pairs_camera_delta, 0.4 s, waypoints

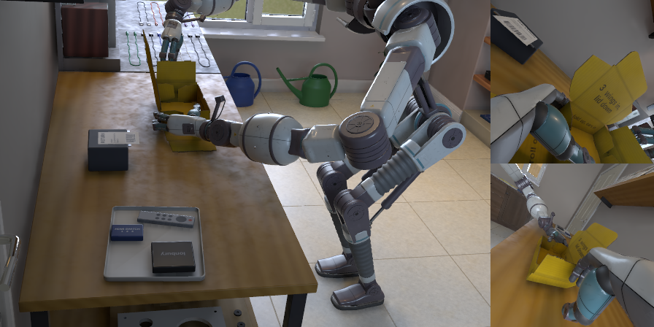R -272 -356 2201, -13 97 21, -11 19 -97, 47, tips 21 24 153, 30 91 154, 6 92 154. L -219 -160 1967, -23 -33 92, 97 -18 18, 112, tips 32 7 154, 30 -126 154, 6 -124 155. Base. Camera 1633, 9 -87 -48

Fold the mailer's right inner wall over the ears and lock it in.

R: position x=+4 y=+12 z=-31 rotation rx=-2.1 ry=-5.7 rz=-3.0 grip=+1 thumb thumb_x=+0 thumb_y=-1 thumb_z=+0 index index_x=+0 index_y=-1 index_z=+0 middle middle_x=+0 middle_y=+0 middle_z=+0 | L: position x=+1 y=+4 z=+3 rotation rx=-0.2 ry=-0.5 rz=+1.0 grip=-2 thumb thumb_x=-11 thumb_y=-1 thumb_z=+0 index index_x=+0 index_y=+3 index_z=+1 middle middle_x=+0 middle_y=+1 middle_z=-1
